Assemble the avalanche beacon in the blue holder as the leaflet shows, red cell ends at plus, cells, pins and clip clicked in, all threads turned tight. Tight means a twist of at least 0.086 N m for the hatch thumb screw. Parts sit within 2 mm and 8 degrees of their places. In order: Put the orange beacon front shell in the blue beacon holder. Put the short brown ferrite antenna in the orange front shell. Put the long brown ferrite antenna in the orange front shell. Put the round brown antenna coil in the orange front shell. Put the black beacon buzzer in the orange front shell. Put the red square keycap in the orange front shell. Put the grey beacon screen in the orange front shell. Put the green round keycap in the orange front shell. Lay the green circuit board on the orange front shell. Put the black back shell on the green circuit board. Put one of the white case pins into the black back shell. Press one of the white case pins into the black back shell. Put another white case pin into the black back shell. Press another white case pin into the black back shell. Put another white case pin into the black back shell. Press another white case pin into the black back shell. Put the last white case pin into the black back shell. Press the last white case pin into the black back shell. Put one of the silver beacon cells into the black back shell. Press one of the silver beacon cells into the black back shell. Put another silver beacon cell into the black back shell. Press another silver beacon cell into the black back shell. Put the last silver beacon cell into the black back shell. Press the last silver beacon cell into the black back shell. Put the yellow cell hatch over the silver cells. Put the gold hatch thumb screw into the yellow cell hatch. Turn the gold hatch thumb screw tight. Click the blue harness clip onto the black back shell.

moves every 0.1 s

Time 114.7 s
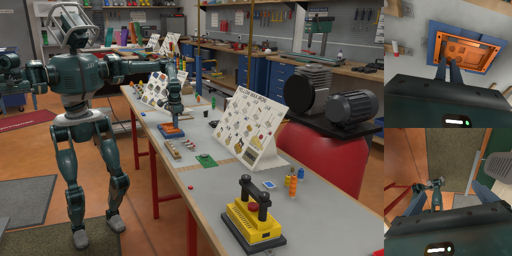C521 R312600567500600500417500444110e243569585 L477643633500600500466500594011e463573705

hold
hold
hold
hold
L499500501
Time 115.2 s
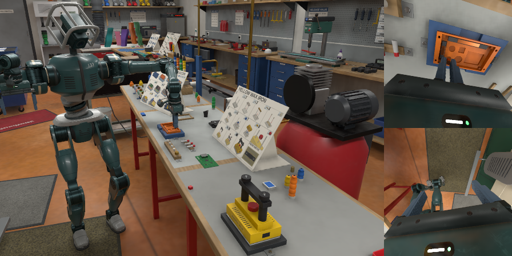C521 R312600567500600500417500444110e243569585 L477643633500600500466500594011e463573705

hold
L500500501
hold
hold
hold
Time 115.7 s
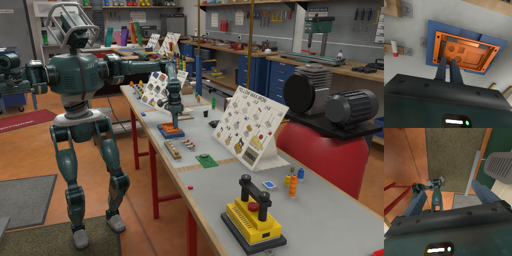C521 R312600567500600500417500444110e243569585 L477643633500600500466500594011e463573706

hold
hold
L501504501499500500500
L502507502
L501506502499500500500
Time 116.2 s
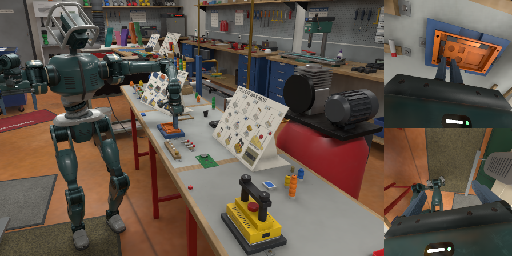C521 R312600567500600500417500444110e243569585 L477645634500600499466501594011e463574706

L500504500
L500504500
L500504500
L500504500
hold
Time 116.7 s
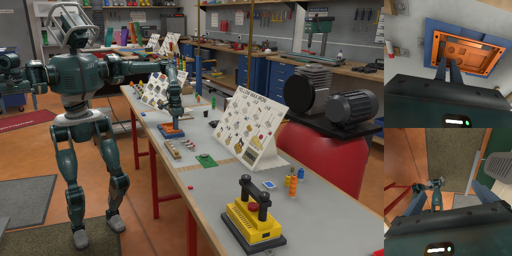C521 R312600567500600500417500444110e243569585 L477647634500600499466501594011e463574706

L500501500
hold
hold
L500500500500500500510
L500500500500500500505
